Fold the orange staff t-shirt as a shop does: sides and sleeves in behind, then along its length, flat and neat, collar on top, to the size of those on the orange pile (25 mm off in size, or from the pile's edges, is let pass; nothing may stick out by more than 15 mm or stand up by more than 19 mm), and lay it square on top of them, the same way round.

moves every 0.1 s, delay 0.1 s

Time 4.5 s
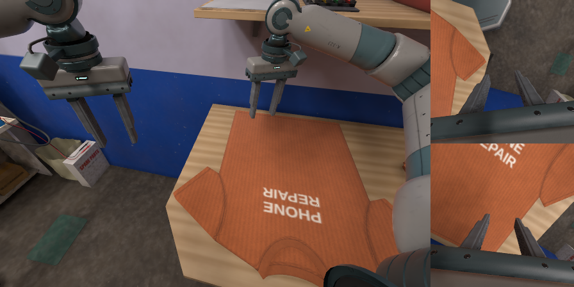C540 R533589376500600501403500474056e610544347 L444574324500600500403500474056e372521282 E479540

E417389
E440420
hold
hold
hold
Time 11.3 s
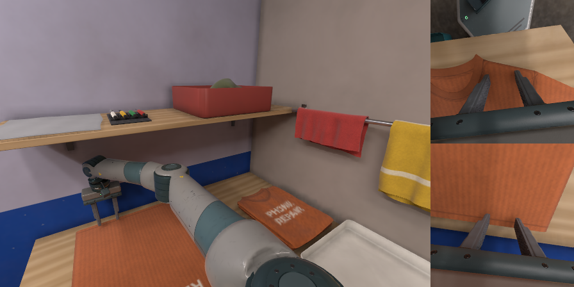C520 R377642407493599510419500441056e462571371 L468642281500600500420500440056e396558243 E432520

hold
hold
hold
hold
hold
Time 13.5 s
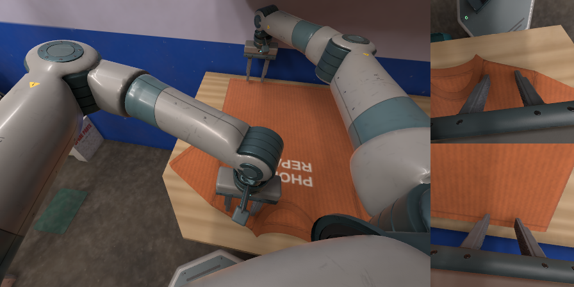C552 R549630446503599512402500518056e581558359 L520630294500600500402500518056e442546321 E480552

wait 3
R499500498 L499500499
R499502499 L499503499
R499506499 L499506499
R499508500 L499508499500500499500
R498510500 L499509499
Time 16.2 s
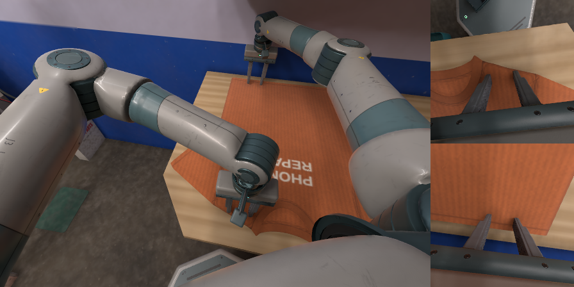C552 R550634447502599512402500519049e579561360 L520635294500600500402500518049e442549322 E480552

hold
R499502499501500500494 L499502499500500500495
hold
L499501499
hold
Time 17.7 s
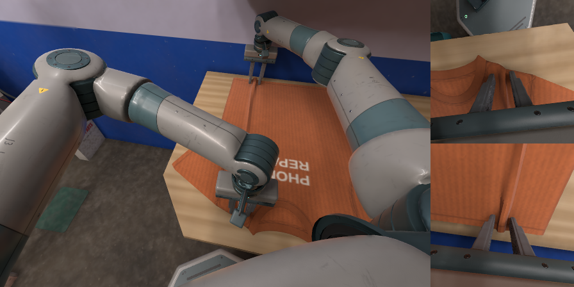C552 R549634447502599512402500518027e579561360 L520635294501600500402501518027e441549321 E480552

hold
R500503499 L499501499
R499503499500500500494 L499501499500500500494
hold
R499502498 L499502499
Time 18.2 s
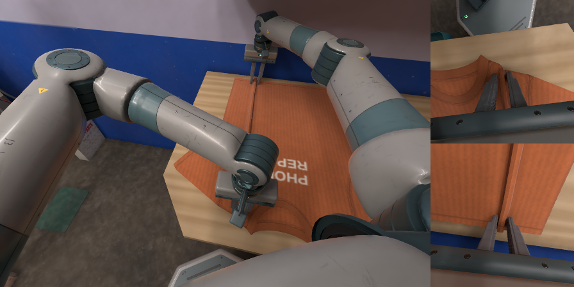C552 R550634448502599512402500518021e579561360 L520635294501600500402501518021e441549322 E480552

hold
R500502498501500500494 L499502499500500501494
hold
L499501499
hold
R500503499500500500494 L499502499500500500495
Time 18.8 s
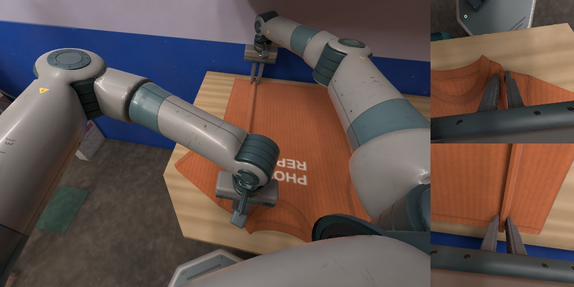C552 R549634447502599513402499518016e580561360 L520635294500600500402500518016e442549321 E480552

hold
R500502499
L499501499
R500502498500500499497 L499501499500500500496
L499502499
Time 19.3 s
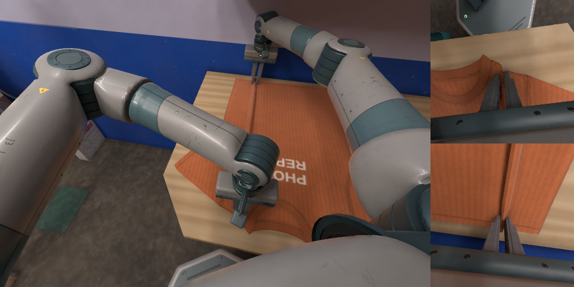C552 R550634448502599512402499518010e580561360 L520635294501600500402501518011e442549322 E480552

hold
R500503498500500500500
L499502499500500500495
R500502498
L499501499
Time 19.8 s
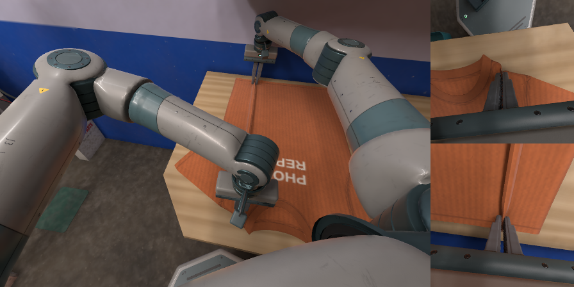C552 R549634448502599512402499519006e580561360 L520635294501600500402501518003e442549322 E480552

hold
L499502499
hold
hold
L499501499
R500503498
hold
L499502499
R500502498
hold
L499501499
hold
R500503498
L499502499
R500502498
hold
L499501499
hold
R500503498
L499502499
R500502498
hold
hold
R500503498 L499501499
hold
L499502499
R500502498
hold
hold
hold
R500503498
L499501499
hold
R500502498 L499502499
hold
hold
hold
L499501499
R500503498
hold
R500502498 L499502499
hold
hold
hold
R500503498 L499501499
hold
hold
R500502498 L499502499
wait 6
L499501499
R500498498 L499497499
R500493498 L498491499
R500486498 L498484499499500501500
R500479498500500499495 L498478499
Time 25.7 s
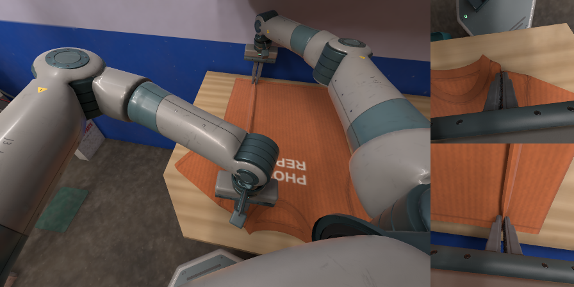C552 R549634447502599512402500518006e580560359 L520634294501600500402501518003e441549321 E480552

R500474498 L498475499
R500473498 L498475499
R499476498 L498478499
R499480498 L498482499500501501500
R499487498 L499488498
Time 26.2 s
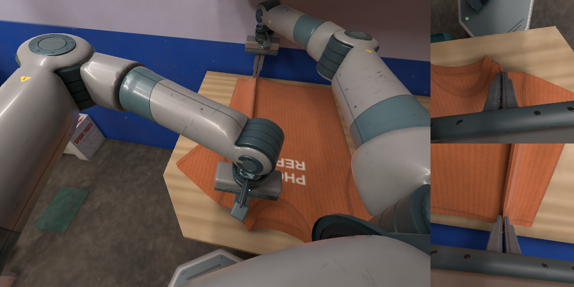C552 R550625447503599512402500518003e580556360 L519625294500600500402500518003e440543321 E480552

L499493499
hold
hold
hold
hold
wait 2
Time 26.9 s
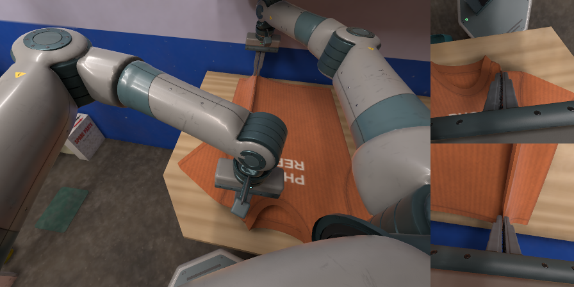C552 R549623447503599512402500518003e581555360 L519623294499600499402499519003e440541321 E480552

hold
R500495498500501500500 L497496498
R500492498500502501500 L494492499500501499500
R499487498499503501500 L490487499500502499500
R499484497499503500500 L486483500
R498481496499503500500 L482480500500503500500
R499480495500504500500 L477477500500504500500
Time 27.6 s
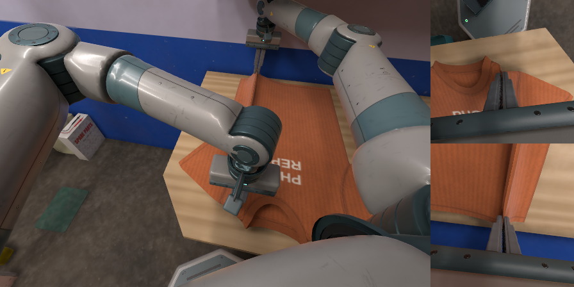C552 R549620447502599511402500521003e580554360 L516619294500600499402500521003e437539320 E480552

R499480494500505500500 L472476501499505500500
R500481493499506500500 L467475501499506501500
R499484491498507500500 L462476502498507501500
R499487489498508501500 L458478502498508501500
R498489487498509501500 L455480502498509501500
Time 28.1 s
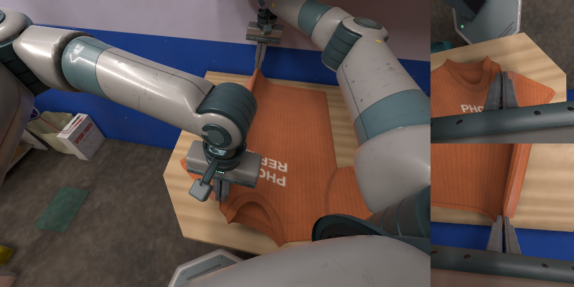C552 R549613445503599510404500528003e581550360 L505610295500600498404500528003e426534318 E480552

R499490486498509501500 L454482502498509501500
R499491484498509501500 L452484502498509501500
R499493483499510500500 L452486502498509501500
R499494480499510500500 L451488502499510501500
R498495479499510500500 L450490501499510501500
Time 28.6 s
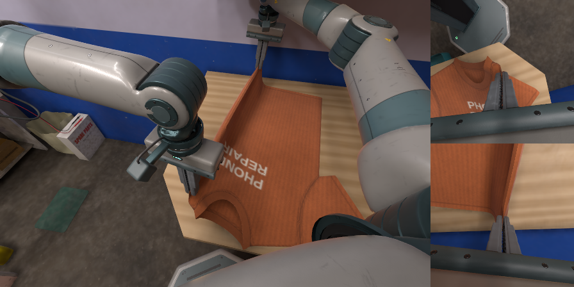C552 R549611440503600507408500539003e585549359 L487604297499600496408501539003e407531312 E480552

R498495475499510501500 L450491499499510501500
R499496472499510501500 L450492498499510501500
R498496468499510501500 L450493496500510501500
R498496465499511501500 L449493494500511502500
R498496463499511501500 L450494493500511501500
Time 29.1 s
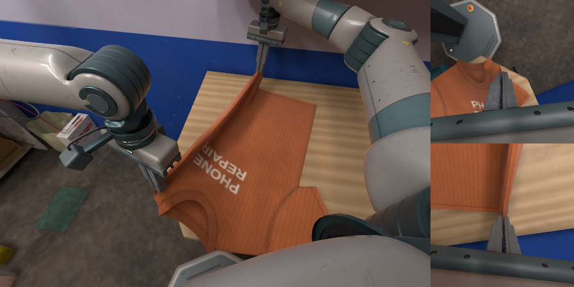C552 R549609430503600506414500551003e594549356 L469601297498600495414501551003e387531302 E480552

R497497460499511501500 L450495493499511501500
R497498459499511500500 L451496493499511501500
R497498458499511500500 L452496493499511501500
R497498457499510500500 L453496493500510501500
R497499456499510501500 L454496492500510501500
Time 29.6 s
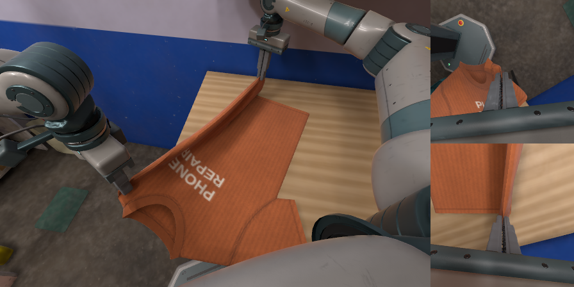C552 R548609416504600506422500563003e604550352 L450599295497600495422501563003e370533289 E480552

R497499453498510501500 L455497491500510501500
R496499451498511501500 L455497490500511501500
R496499449498511500500 L456497490500511501500
R496499448499511500500 L457497489500510501500
R496499448499510500500 L459498489500510501500
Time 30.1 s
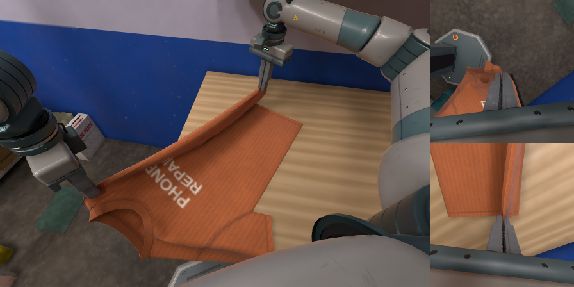C552 R547609399504600504431500573003e613551347 L433598292496600495431501573003e356536273 E480552

R496499447499510501500 L461498489500510501500
R496499447499510501500 L463499490500510501500
R497499447499510500500 L464499491500510501500
R497498449499510500500e512496492 L466499492500510501500
R497496450499510499500e509497493 L467499494500510501500e485503463
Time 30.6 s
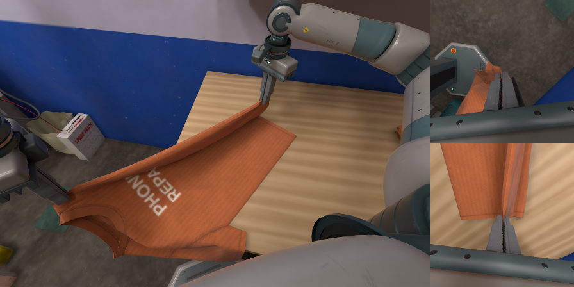C552 R546609379504600504441499581003e620552343 L419598289495600496441500581003e347539256 E480552

R498494454500510499500e507495495 L470499495501509500500e487503464
R498492457500509499500 L474499496501509500500
R498491462500508499500 L478499496501508499500
R498491466500507499500 L481499496501507499500
R499491471500506499500 L484499497501506499500
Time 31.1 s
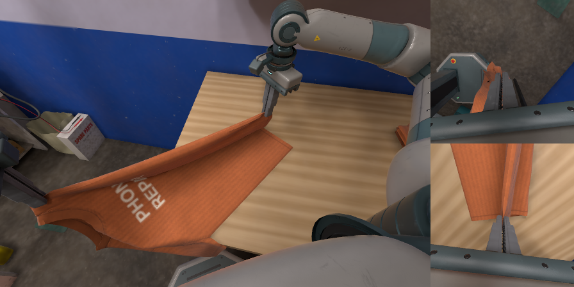C552 R545606363505600504451499587003e623550341 L408598287495600497451500587003e342540243 E480552

R500492475500505499500 L487499497501505499500
R500493479 L490499498
R500495484500503499500 L493499499501503500500
R500496489 L495499499500502500500
hold
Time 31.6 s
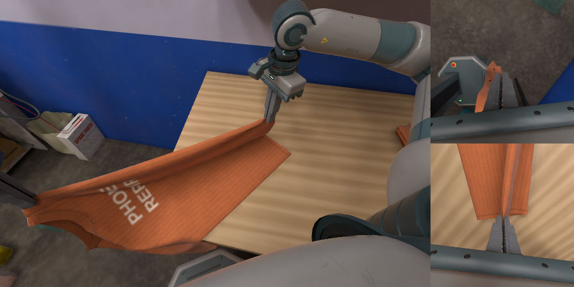C552 R544604355507600504456499590003e623549341 L404598287496600498456500590003e340542236 E480552

hold
hold
hold
hold
hold
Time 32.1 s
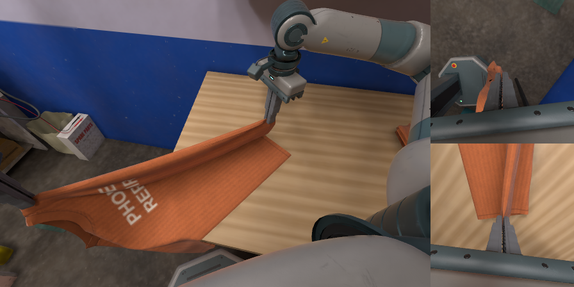C552 R544604354507600504457500590003e623549341 L403598287496600498457500590003e340542235 E480552

R501500499 L501499499
R501500500
hold
L501499499
hold
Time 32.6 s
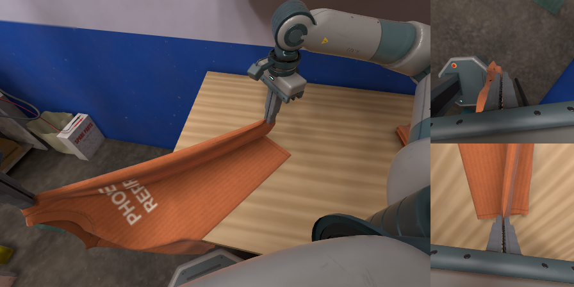C552 R545604354507600504457500590003e623549341 L403598287496600498457500590003e340542235 E480552

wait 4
R500498499 L500498499
R500494499e499494501 L500494499e499495499
R500488499e499488501 L500488499e499489499
R500481499e499481501 L500482499e499483500
R500475499e499476501 L501476499e499478501
R501470499e499471501 L501470499e500472501
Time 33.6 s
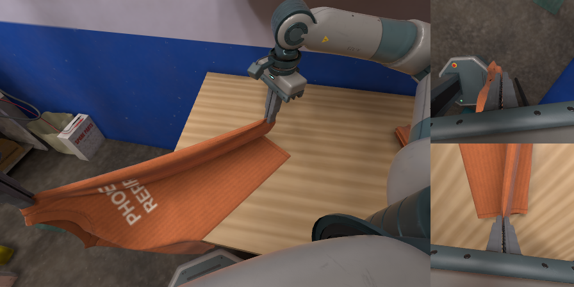C552 R545603354507600504457500590003e623548341 L403598286496600498457500590003e340541235 E480552

R501469499e499473502 L501469499e500473501
R501470499e499475501 L500470499e500475501
R501473499e498477501 L500472499e499476501
R500472499e498474501 L500471499e499475501
R500470499e498471501 L500469499e499471501
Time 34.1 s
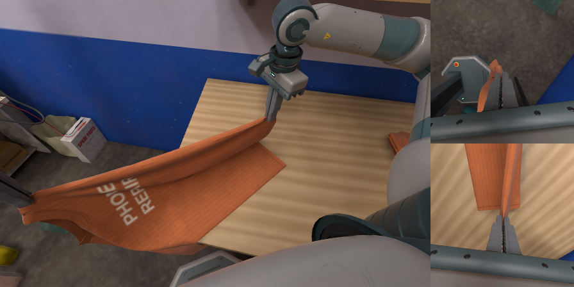C552 R545602354507600504457500590003e623548341 L404596287496600498457500590003e340541235 E480552

R500468499e499469501 L500468499e500469501
R500469499e499470501 L500469499e500470501
R501470499e499472501 L501471499e499471500
R501472499e499473501 L501472499e499473501
R501470499e499472501 L501471499e499472501
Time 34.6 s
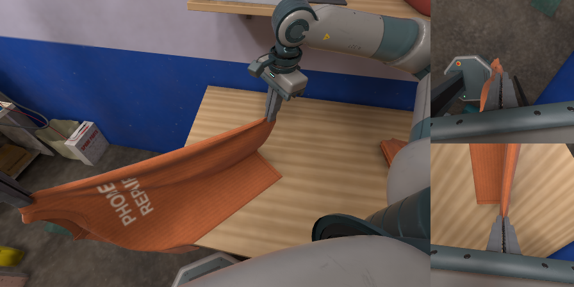C552 R544602354507600504457500590003e623548341 L404596287496600498457500590003e340541236 E480552

R500469499e499470501 L500469499e499471500
R500467499e498469501 L500468499e499470500
R500469499e499470501 L500469499e499471500
R500469499e499470501 L500469499e500470501
R501471499e499471501 L500470499e500471501
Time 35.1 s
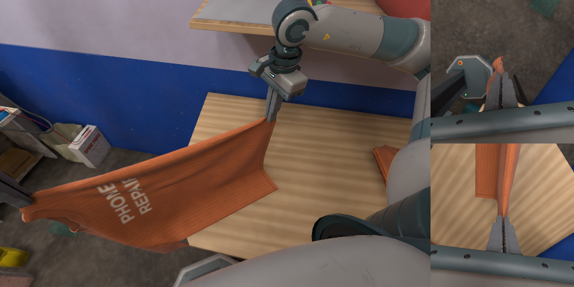C552 R545602354507600504457500590003e623548341 L404596287496600498457500590003e340541235 E480552

R501470499e499471501 L501470499e499471501
R501469499e499470501 L501469499e499470501
R500467499e499469501 L501467499e499470501
R500467499e498469501 L500467499e499469500
R500468499e498470501 L500468498e499470500
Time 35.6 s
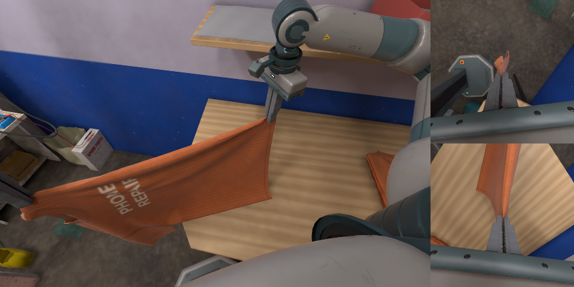C552 R545602354507600504457500590003e623548341 L404596287496600498457500590003e340541235 E480552

R501468499e499470501 L500468498e499469500
R501468499e499469501 L500468499e499470500
R501469499e499470501 L501469499e499470501
R500473499e500470501 L501473499e499472500
R500478499e499475501 L501478499e499476500
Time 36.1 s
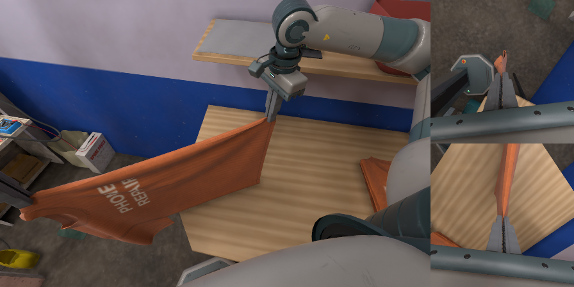C552 R545602354507600504457500590003e623548341 L404596286496600498457500590003e340541235 E480552

R500485499e499483501 L500485499e499484500
hold
hold
hold
hold
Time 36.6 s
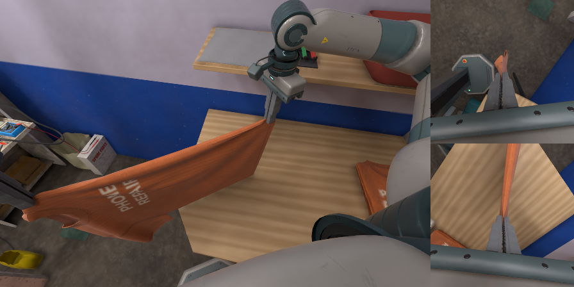C552 R545604354507600504457500590003e623549341 L404598287496600498457500590003e340542235 E480552

R501498498
hold
hold
hold
hold
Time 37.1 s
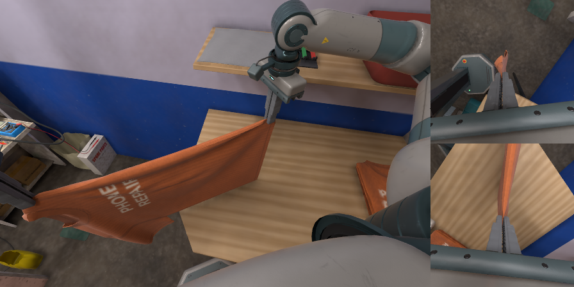C552 R545604354507600504457500590003e623549341 L404598287496600498457500590003e340542235 E480552

hold
hold
hold
hold
hold
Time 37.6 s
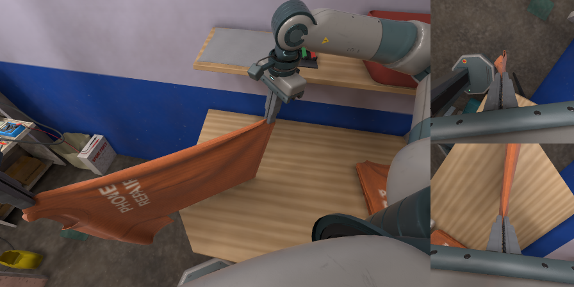C552 R545604354507600504457500590003e623549340 L404598287496600498457500590003e340542235 E480552

hold
hold
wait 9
R501493499 L501494499501501500500
R502486498501501500500 L501488501
R503474498502502500500 L501478503502501500500
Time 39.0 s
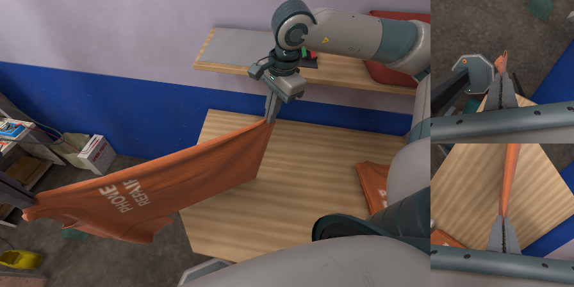C552 R545603354507600504457500590003e623548340 L404597287496600499457500590003e340542235 E480552

R505465497503502500500 L501470505503502500500
R506457497503502500500e501477498 L501464506503502500500
R507452497503502499500e501468497 L501460507504503500500
R507449497503503499500e501464496 L502458508504503500500
R506448496504503499500e501460494 L502457508504503500500
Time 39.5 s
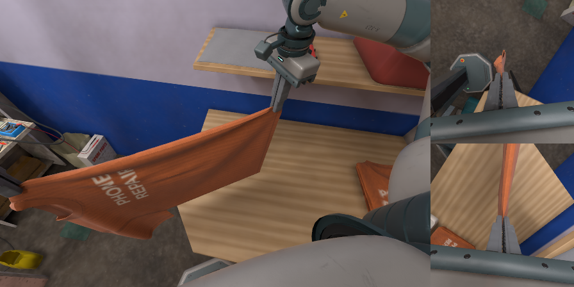C552 R546589353507599507459496591003e624542340 L404586289497600502459496591003e341537236 E480552

R506449496504503500500e501462492 L502458507504503500500
R506453496504502500500e502462490 L501460507504502500500
R505460497503502500500e501468491 L501467505503502500500
R504469497e501475493 L501474504
R503481498e500483495 L501484502502501500500
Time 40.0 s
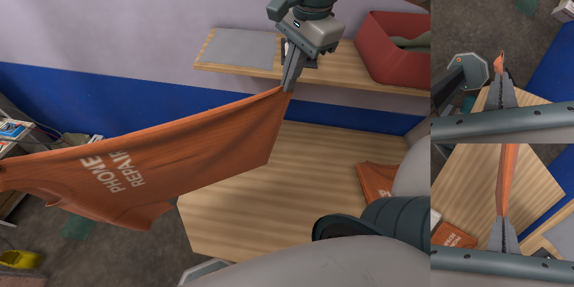C552 R548572353508599512462492592003e625528336 L404571292497600507462492592003e342530238 E480552

Re499492498
hold
L500498499
hold
hold
hold
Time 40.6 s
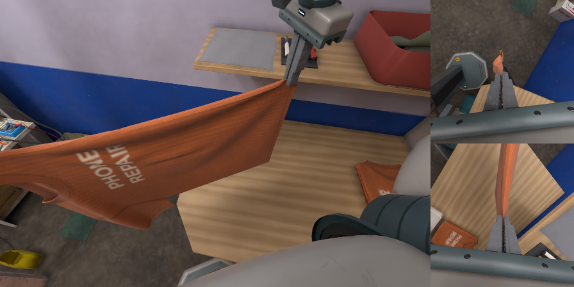C552 R549568353508599512462492592003e625524335 L404568293497600509462491592003e343528238 E480552

hold
B500500498
B499499490
B499498477
B498496462
R503499499 B497495449
B496493438
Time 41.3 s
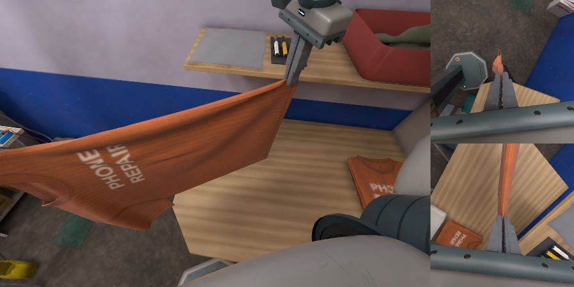C552 R549568353508599512462492592003e626524335 L404568293497600509462491592003e344528238 E480552

B495492430
B495492425
B495492423
B495493424
B495493428
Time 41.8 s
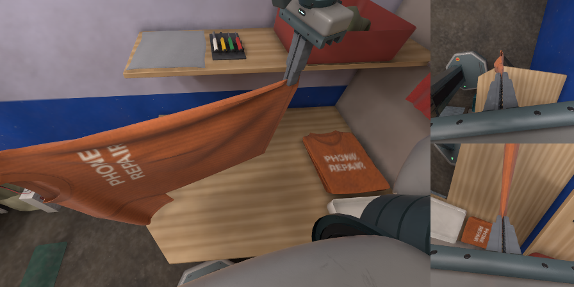C552 R549568352508599512462492592003e625524335 L404568293497600509462491592003e343528238 E480552

B495494436
B497494446
B498496459
B499497473
hold
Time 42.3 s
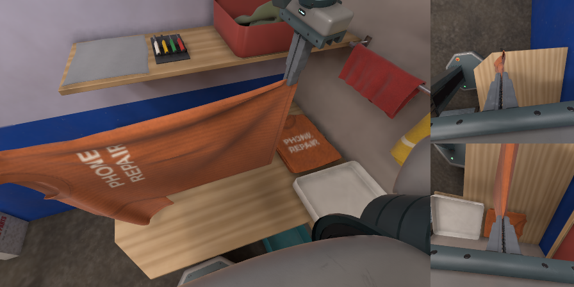C552 R549568353508599512462492592003e624524335 L404568293497600509462491592003e342528238 E480552

hold
hold
hold
hold
hold
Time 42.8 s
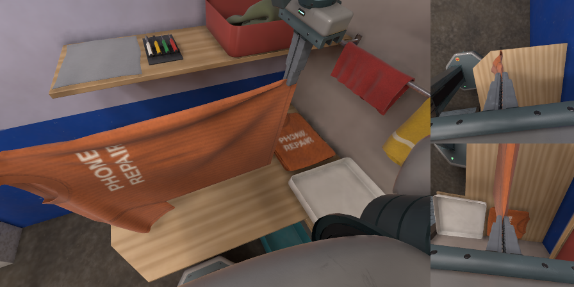C552 R549568353508599512462492592003e625524335 L404568293497600509462491592003e343528238 E480552

hold
hold
hold
hold
hold
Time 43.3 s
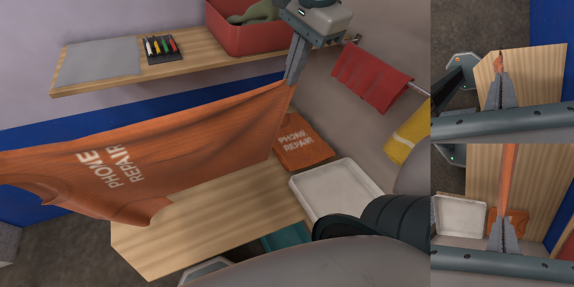C552 R549568353508599512462492592003e625524335 L404568293497600509462491592003e343528238 E480552

hold
hold
hold
hold
hold
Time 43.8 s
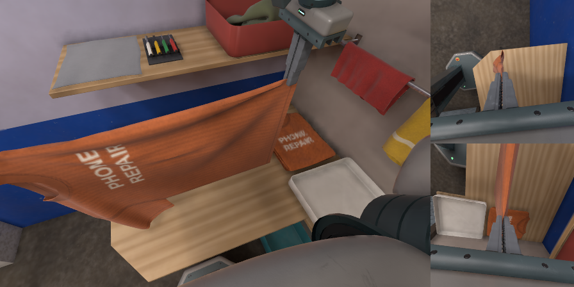C552 R549568353508599512462492592003e625524335 L404568293497600509462491592003e343528238 E480552

hold
hold
hold
hold
hold
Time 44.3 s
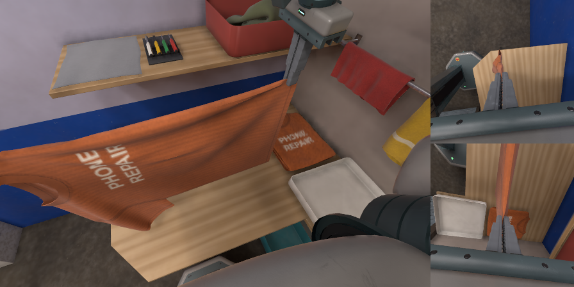C552 R549568353508599512462492592003e625524335 L404568293497600509462491592003e343528238 E480552

hold
hold
hold
hold
hold
hold
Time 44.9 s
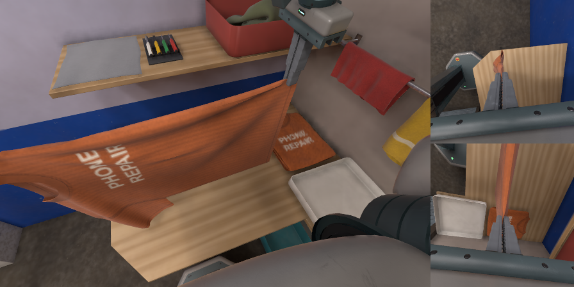C552 R549568353508599512462492592003e625524335 L404568293497600509462491592003e343528238 E480552

hold
hold
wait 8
R500499503501500500500 L500499503
R500500507502501501500 L500500508501501501500
R499500514503501501500 L499500516502501502500
